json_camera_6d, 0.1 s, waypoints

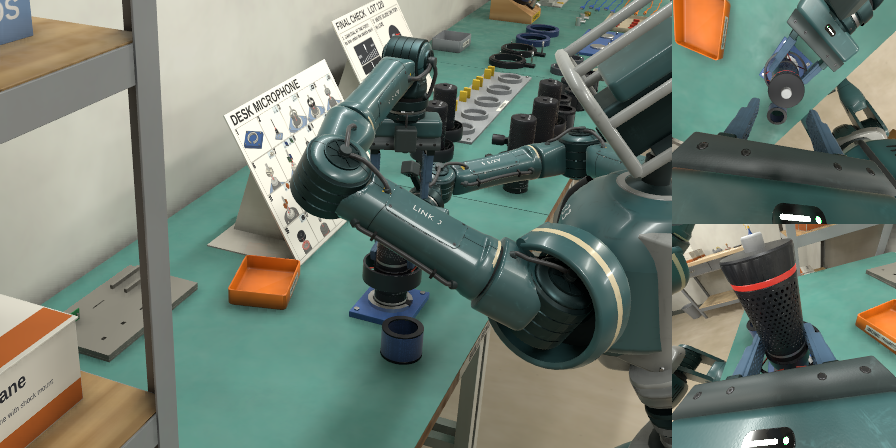R 95 52 1521, -41 60 -69, -91 -21 36, 53. L 99 -54 1448, -3 91 42, 100 1 4, 66. Base. Camera 795, 3 -90 -43
{"right": {"position": [0.095, 0.052, 1.521], "rotation": [-0.075, -0.775, -0.628, -0.909, -0.206, 0.362], "gripper": 0.053}, "left": {"position": [0.099, -0.054, 1.448], "rotation": [-0.031, -0.420, 0.907, 0.999, 0.013, 0.040], "gripper": 0.066}, "base": [0.000, 0.000, 0.000]}

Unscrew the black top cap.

{"right": {"position": [0.095, 0.052, 1.521], "rotation": [-0.074, -0.775, -0.628, -0.907, -0.210, 0.366], "gripper": 0.044}, "left": {"position": [0.098, -0.057, 1.457], "rotation": [0.088, -0.423, 0.902, 0.996, 0.066, -0.067], "gripper": 0.066}, "base": [0.001, 0.000, 0.000]}
